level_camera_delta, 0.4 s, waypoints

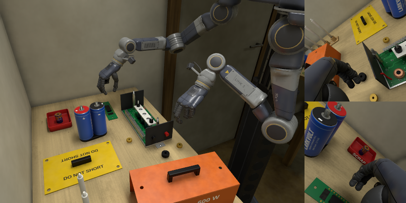R -200 488 912, 0 100 0, -85 0 -52, 33, tips 15 23 125, 23 70 126, 7 70 126, -10 40 66, -21 39 59. L 140 475 676, 0 100 1, 82 0 57, 37, tips 15 -20 124, 23 -73 125, 6 -73 125, -10 -40 66, -21 -39 60. Base. Camera 611, 1 51 86, 100 -3 0

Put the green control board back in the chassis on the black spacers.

R484572505500509501500t500500500i500501500m500501500l500500500 L517571491499487500501t500500500i500500500r500500500l500500500 B500500500
